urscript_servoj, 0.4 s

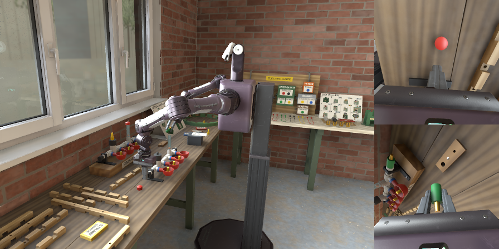R joints 105 61 -123 99 -37 14 -5, 557 -230 140, 30 45 -84, -61 -59 -53, 23. L joints 98 61 -124 95 -62 1 33, 459 359 47, 0 0 -100, 100 -2 0, 0. Torso joints 733. Base. Camera -128 1502 692, 29 -92 -27, -95 -30 2
servoj([1.8256, 1.0694, -2.1503, 1.7271, -0.6493, 0.2447, -0.0834]) # right
rq_move(202) # right
servoj([1.7090, 1.0596, -2.1721, 1.6636, -1.0820, 0.0239, 0.5724]) # left
rq_move(255) # left
set_torso([0.733])
set_base([0.000, 0.000, 0.0000])

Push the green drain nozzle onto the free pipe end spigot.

servoj([1.7905, 1.1104, -2.1726, 1.7929, -0.5672, 0.3463, -0.7374]) # right
rq_move(255) # right
servoj([1.7088, 1.0586, -2.1721, 1.6625, -1.0821, 0.0246, 0.5723]) # left
set_base([0.000, 0.000, -0.0001])
